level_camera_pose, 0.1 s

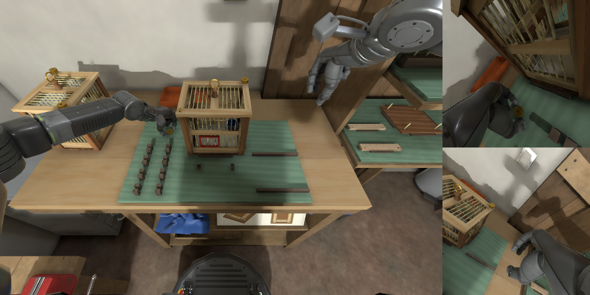R 230 268 376, 0 100 0, 0 0 100, 30, tips 15 24 125, 24 69 125, 6 69 125, -10 40 66, -21 39 60. L -211 548 519, 0 100 0, -50 0 -87, 21, tips 15 -22 124, 15 -72 126, 6 -44 74, -10 -40 66, -22 -39 60. Base. Head 0 50. Camera 1396, 0 79 62, 100 0 0
R558567344500600500500500600030t500500500i500500500m500500500r500500500l500500500 L447637380500600500450500413021t500500500i500500500m500500500r500500500l500500500 B500500500 E500500

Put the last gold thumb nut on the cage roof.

Rm500501500 L447637380500600500450500413014t500495500i499506500r500499499
